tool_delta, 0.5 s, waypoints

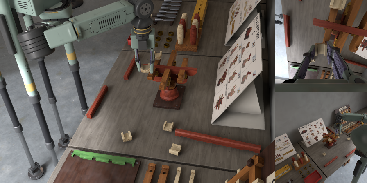R -33 741 1110, -1 100 0, 100 1 -6, 33. Base. Camera 939, -5 61 79, 100 8 0

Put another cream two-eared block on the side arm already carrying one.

R509516509499500522468
